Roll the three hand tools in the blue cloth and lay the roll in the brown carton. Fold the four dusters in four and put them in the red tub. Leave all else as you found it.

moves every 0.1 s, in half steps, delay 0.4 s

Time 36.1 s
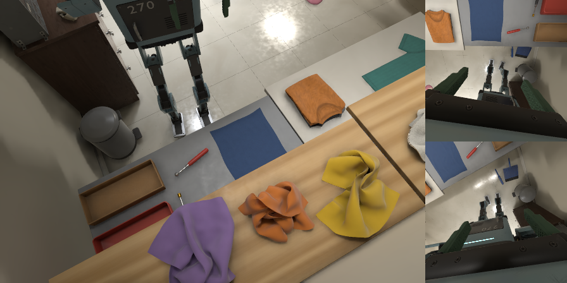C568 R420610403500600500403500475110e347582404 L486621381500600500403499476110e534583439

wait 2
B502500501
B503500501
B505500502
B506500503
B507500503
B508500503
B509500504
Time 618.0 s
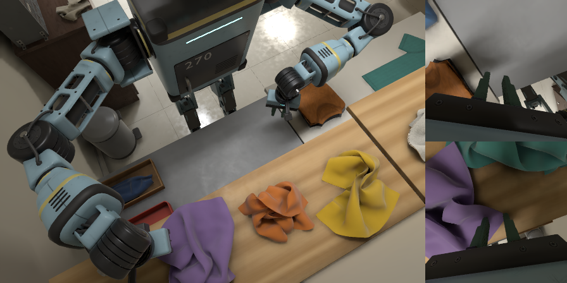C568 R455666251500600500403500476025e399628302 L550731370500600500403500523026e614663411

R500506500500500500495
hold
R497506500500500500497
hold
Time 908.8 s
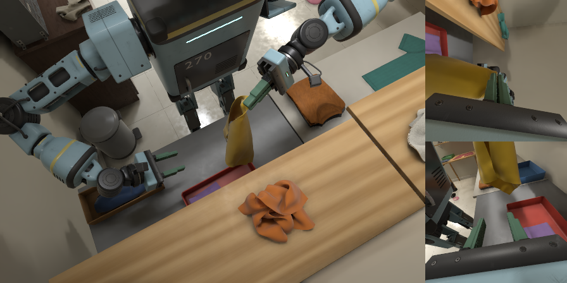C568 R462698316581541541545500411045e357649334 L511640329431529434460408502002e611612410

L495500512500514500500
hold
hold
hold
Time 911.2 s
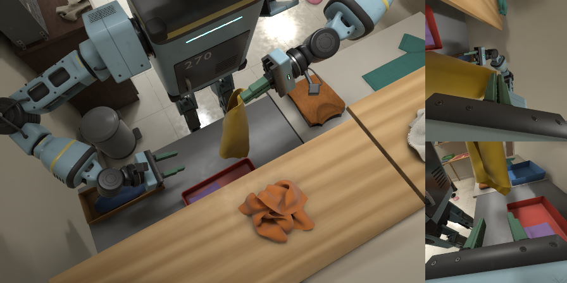C568 R462699316581541541545500411045e357649334 L509640334416526453465407511002e607602412

hold
hold
hold
hold
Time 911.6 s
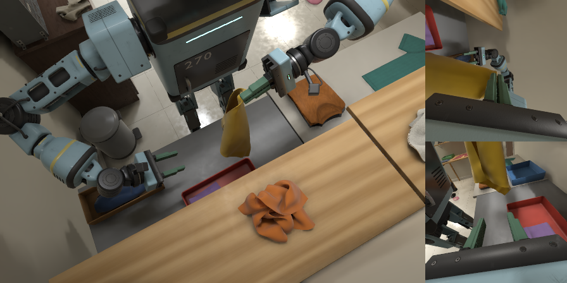C568 R462699316581541541545500411045e357649334 L509640334416526453465407511002e607602412

hold
hold
hold
hold
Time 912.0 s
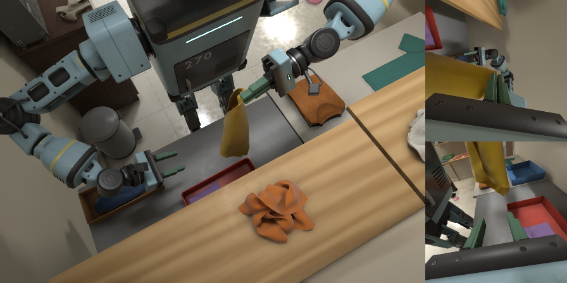C568 R462699316581541541545500411045e357649334 L509640334416526453465407511002e607602412

hold
hold
hold
hold
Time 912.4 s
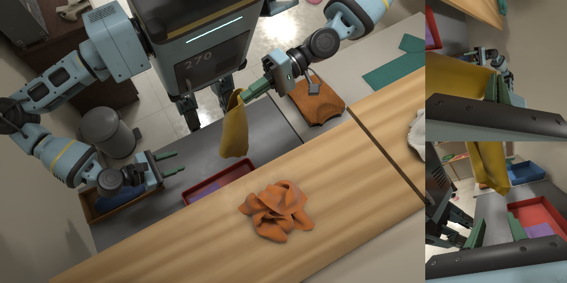C568 R462699316581541541545500411045e357649334 L509640334416526453465407511002e607602412

hold
hold
hold
hold
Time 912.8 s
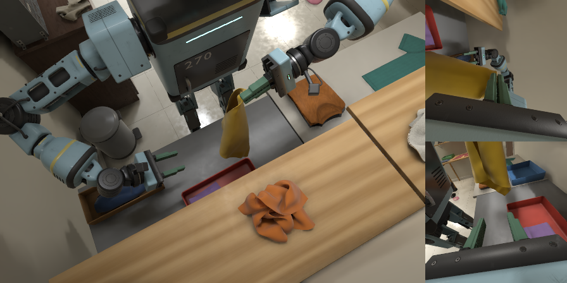C568 R462699316581541541545500411045e357649334 L509640334416526453465407511002e607602412

hold
hold
hold
hold
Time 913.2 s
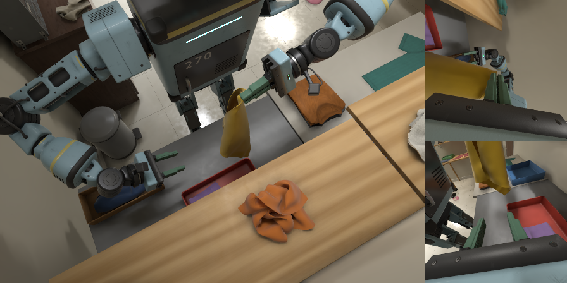C568 R462699316581541541545500411045e357649334 L509640334416526453465407511002e607602412

hold
hold
hold
hold
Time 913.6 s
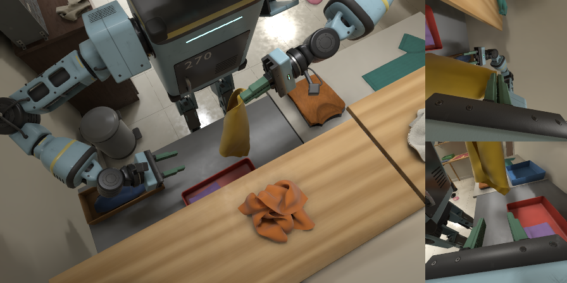C568 R462699316581541541545500411045e357649334 L509640334416526453465407511002e607602412

hold
hold
hold
hold
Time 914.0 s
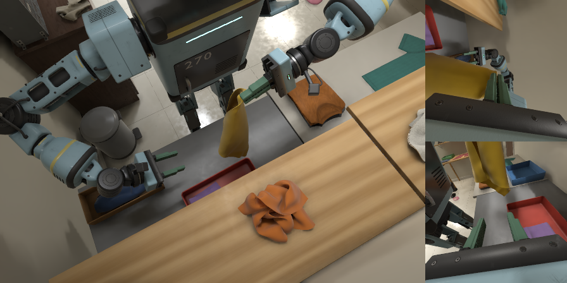C568 R462699316581541541545500411045e357649334 L509640334416526453465407511002e607602412

hold
R515490507504492495495
R531482516508486491500
R537478518508484491495
R537478518506484490500
R536478517507484488500
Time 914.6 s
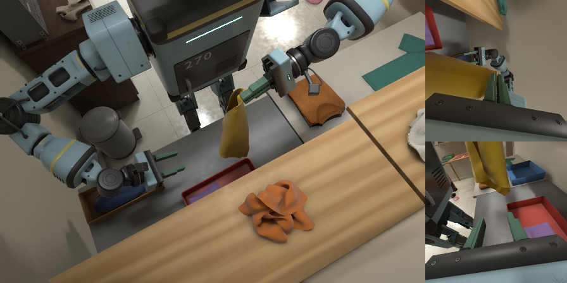C568 R462698316581541542546500411045e357649334 L509640334416526453465407511002e607602412

R536478517509482489500
R536478517509482489500
R533480517507484488500e534534479
R521486512
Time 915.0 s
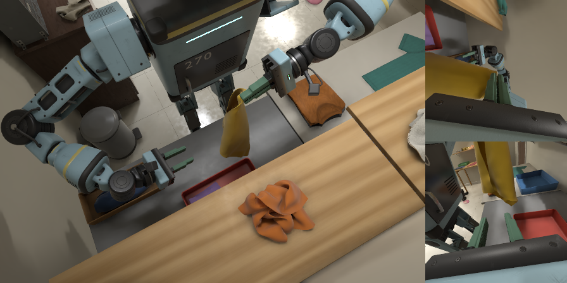C568 R470693320578532554557501418035e361659330 L509640334416526453465407511002e607602412

R507496504501498498500
R500500500
hold
hold
